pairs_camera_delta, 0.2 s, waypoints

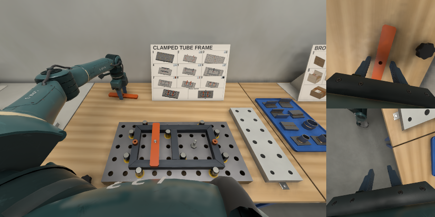R 554 248 258, -1 70 71, 11 -70 70, 38. L -242 -85 771, 0 70 71, 13 -71 69, 54. Base. Head 24 45. Camera 1351, 0 -71 -71

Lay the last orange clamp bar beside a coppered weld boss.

R: position x=+0 y=+0 z=+0 | L: position x=+0 y=+1 z=+2 | base forward=+0 left=+0 turn_left=+0.0
